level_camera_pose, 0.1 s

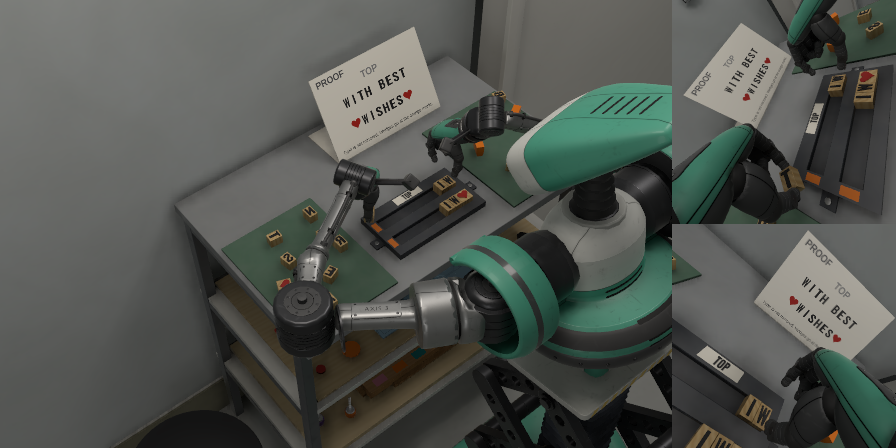R 169 1403 1407, 1 100 -1, -64 1 77, 29, tips 15 16 125, 15 77 126, 7 44 73, -10 40 64, -22 40 57. L 6 1389 1272, 0 100 -1, -10 -1 -100, 14, tips 15 -25 124, 15 -63 125, 6 -45 62, -10 -42 56, -22 -42 51. Base. Camera 2315, -3 75 66, 100 5 0
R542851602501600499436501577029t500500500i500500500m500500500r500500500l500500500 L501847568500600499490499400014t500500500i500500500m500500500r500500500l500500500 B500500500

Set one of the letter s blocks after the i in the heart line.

R547849616501600499431501572029m500500501r500500501l500500501 L515847577500600500519500402000t501486497i502514496
